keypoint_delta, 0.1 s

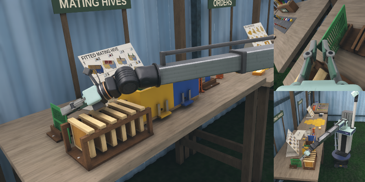R -264 279 706, -93 38 -3, 15 45 88, 12. Camera 408, -3 31 95, 100 10 0

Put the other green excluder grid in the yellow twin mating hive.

R499501499501505509497494488
